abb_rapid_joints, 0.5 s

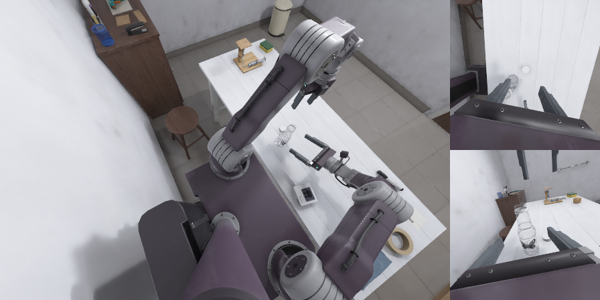R joints -10 86 63 80 78 32, 447 137 128, -21 94 -26, 98 21 0, 110. L joints 12 39 79 0 62 69, 497 277 257, 0 0 -100, 99 -17 0, 71. Torso joints 690. Camera -30 50 826, 17 32 -93, 88 -48 0
T_ROB_R: MoveAbsJ [-10.0,85.7,63.3,80.2,78.3,31.6], vmax, fine, tool0;
T_ROB_R: g_MoveTo 110.0;
T_ROB_L: MoveAbsJ [11.6,39.0,79.1,0.1,61.7,68.7], vmax, fine, tool0;
T_ROB_L: g_MoveTo 71.0;
Set_torso [690.2];

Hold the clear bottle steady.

T_ROB_R: MoveAbsJ [-20.2,97.0,47.8,87.5,73.2,36.6], vmax, fine, tool0;
T_ROB_L: MoveAbsJ [11.6,38.9,79.2,0.1,61.7,68.7], vmax, fine, tool0;
